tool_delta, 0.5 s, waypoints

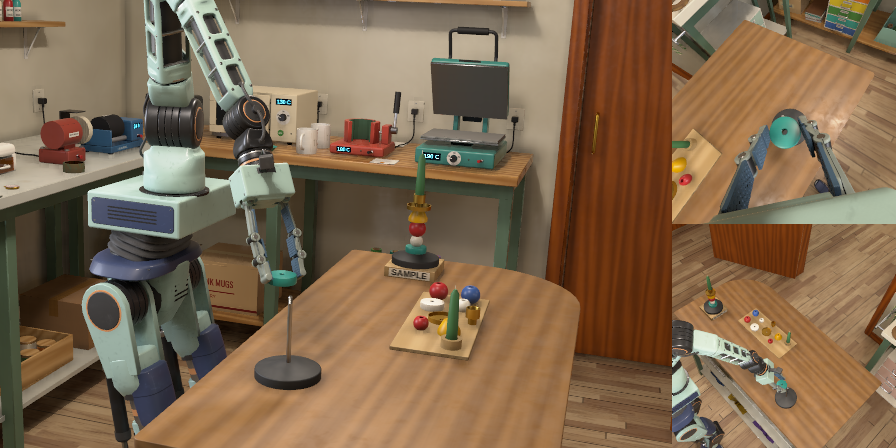R -74 439 1476, 28 85 -45, -86 1 -51, 50. Base. Camera 624, 1 24 97, 100 -4 0

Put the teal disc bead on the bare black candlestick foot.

R524499524500501500491
